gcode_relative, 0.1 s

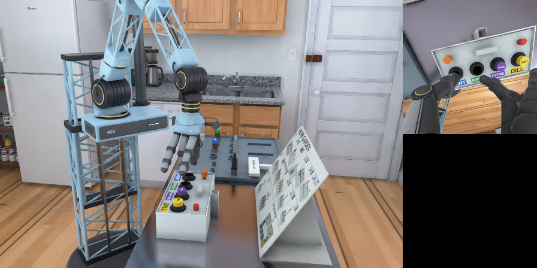R 649 32 1078, 5 -5 -100, 53 -84 7, 43, tips 0 -34 176, 30 125 157, 0 32 178, -30 124 157. Camera 1557 -573 1538, -77 55 -31, 58 81 1

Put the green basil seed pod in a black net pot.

G91 G1 X-16.0 Y17.1 Z1.0 A-0.1 B0.1 C-0.6 S42.8
